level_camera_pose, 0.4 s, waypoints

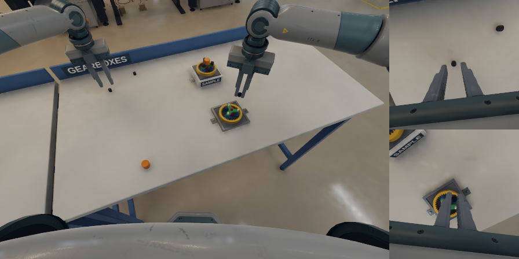R 170 476 464, 0 100 0, 94 0 -33, 13. L -373 513 563, 0 100 0, 94 0 35, 32. Base. Camera 566, 0 84 54, 100 0 0
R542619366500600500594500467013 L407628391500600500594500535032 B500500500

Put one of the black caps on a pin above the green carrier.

R532623351500600500594500467000
